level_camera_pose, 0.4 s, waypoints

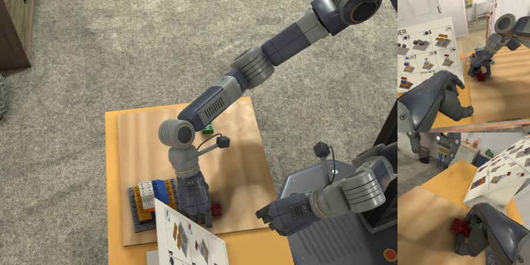R 22 1099 545, 24 97 3, 11 0 -99, 20, tips 17 22 106, 17 69 107, 6 44 74, -10 40 66, -21 39 60. L 167 984 494, -16 91 39, 93 0 38, 31, tips 15 -15 125, 15 -79 125, 6 -44 74, -10 -40 67, -21 -39 60. Base. Camera 1103, 0 81 59, 100 0 0
R505775386524597503511500401020t500500500i500500500m500500500r500500500l500500500 L542746373484591539593500538031t500500500i500500500m500500500r500500500l500500500 B500500500

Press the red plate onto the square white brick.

R506775386524597503511500401020t499497500i500494500 L542746373484591539593500538030
